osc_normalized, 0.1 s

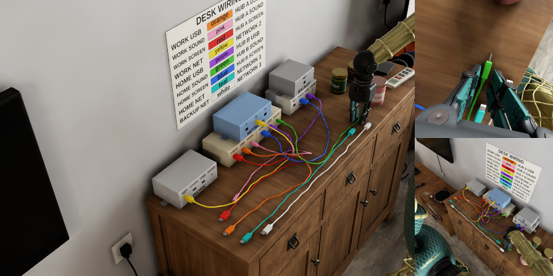R 525 -299 23, -1 0 -100, -100 -1 1, 23. Camera -136 1241 1211, 54 -57 -62, -76 -65 -6

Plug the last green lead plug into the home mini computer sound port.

[0.000, 0.000, 0.000, 0.000, 0.000, 0.000, 0.59]
